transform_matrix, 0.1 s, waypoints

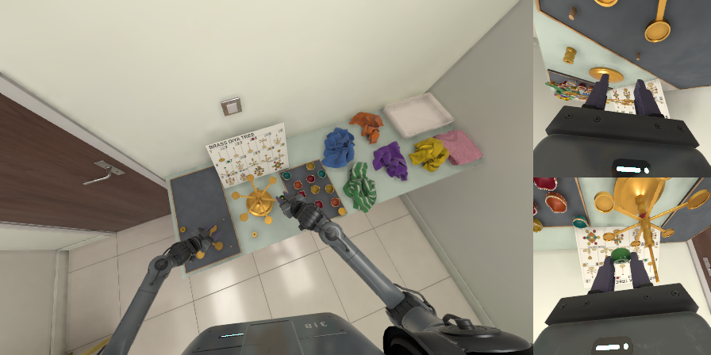R 414 -96 257, 59 33 -74, -49 87 0, 30. L 317 234 120, 46 -49 -74, 73 69 0, 46. Base. Head -6 69. Camera 216 -6 1032, 36 -4 -93, -10 -99 0
right matrix: -0.644 -0.491 0.587 0.414 -0.364 0.871 0.329 -0.096 -0.673 -0.002 -0.740 0.257; gripper: 0.030
left matrix: -0.508 0.728 0.460 0.317 0.542 0.685 -0.487 0.234 -0.670 0.002 -0.743 0.120; gripper: 0.046
base: 0.000 0.000 0.000
head: -0.101 1.200

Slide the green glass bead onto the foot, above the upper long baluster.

right matrix: -0.646 -0.484 0.590 0.430 -0.357 0.875 0.326 -0.056 -0.674 0.000 -0.738 0.289; gripper: 0.000
left matrix: -0.518 0.716 0.467 0.296 0.534 0.698 -0.478 0.274 -0.668 0.002 -0.744 0.100
head: -0.098 1.200
